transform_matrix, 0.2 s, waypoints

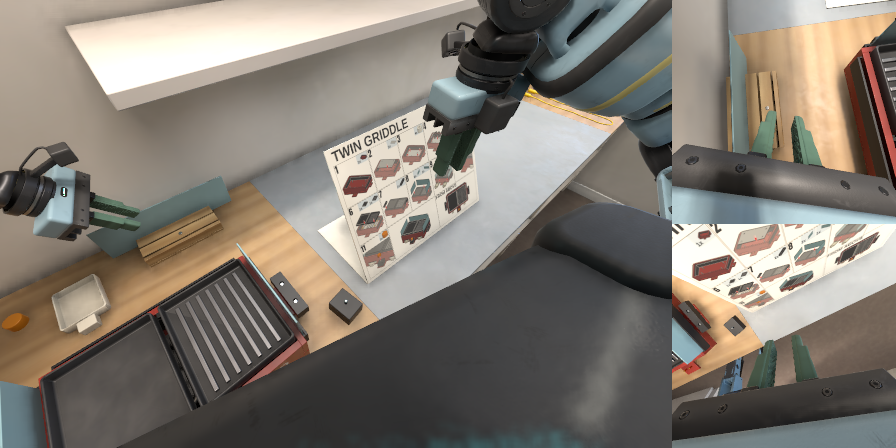R 359 -327 292, 1 0 -100, 0 -100 0, 21. L 603 180 157, 13 -56 -82, -98 4 -19, 21. Base. Head -25 50. Camera 131 -32 547, 58 -27 -77, -42 -91 0
right matrix: 1.000 0.000 0.007 0.359 0.000 -1.000 0.001 -0.327 0.007 -0.001 -1.000 0.292; gripper: 0.021
left matrix: -0.141 -0.981 0.132 0.603 -0.825 0.043 -0.563 0.180 0.547 -0.188 -0.816 0.157; gripper: 0.021
base: 0.000 0.000 0.000
head: -0.436 0.876

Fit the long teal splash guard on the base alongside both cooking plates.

right matrix: 1.000 0.000 0.015 0.358 0.000 -1.000 -0.003 -0.327 0.015 0.003 -1.000 0.293
left matrix: 0.070 -0.978 0.197 0.678 -0.735 -0.184 -0.652 0.158 0.674 -0.099 -0.732 0.129
head: -0.433 0.876
